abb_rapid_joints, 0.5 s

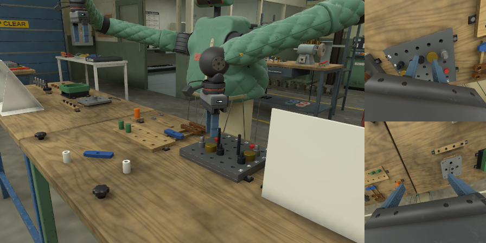R joints 107 48 -85 104 -75 104 -122, 738 -229 362, 0 0 -100, 0 -100 0, 110. L joints -33 110 20 112 100 -70 3, 646 546 104, 0 0 -100, -46 -89 0, 34. Torso joints 664. Base. Camera 1212 1075 382, -61 -73 -31, -77 64 1
T_ROB_R: MoveAbsJ [106.5,48.2,-85.1,104.0,-75.1,103.7,-122.0], vmax, fine, tool0;
T_ROB_R: g_MoveTo 110.0;
T_ROB_L: MoveAbsJ [-33.1,110.4,19.7,112.3,100.3,-69.9,2.6], vmax, fine, tool0;
T_ROB_L: g_MoveTo 33.7;
Set_torso [663.8];
Set_base [0.0,0.0,0.0];

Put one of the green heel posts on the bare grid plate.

T_ROB_R: MoveAbsJ [106.6,48.2,-85.0,104.2,-75.0,103.7,-121.8], vmax, fine, tool0;
T_ROB_L: MoveAbsJ [-43.5,123.6,27.9,114.9,104.5,-61.9,14.4], vmax, fine, tool0;
